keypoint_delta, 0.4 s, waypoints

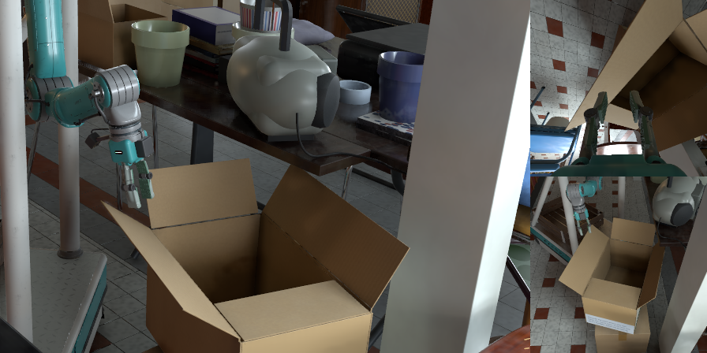R -203 705 1559, 22 97 -3, 43 -7 90, 37. Camera 1426, 3 38 92, 100 -8 0

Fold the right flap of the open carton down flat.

R489509629572479495528487506
